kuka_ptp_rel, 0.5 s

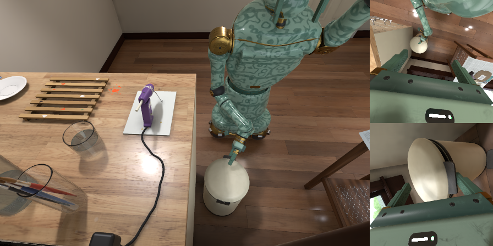R joints 23 0 -34 86 107 78 133, 551 -145 405, 65 -38 -66, -67 12 -73, 109. L joints 170 -1 -77 64 -114 161 -168, 411 -34 1118, 0 0 -100, 0 100 0, 110. Torso joints 50. Camera 1052 -319 1381, -61 -9 -78, -8 100 -5

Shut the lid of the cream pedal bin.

R: PTP_REL {A1 0.53, A2 -0.19, A3 -0.16, A4 -3.00, A5 -0.12, A6 -1.80, A7 2.82}
R: GRIP(109.0)
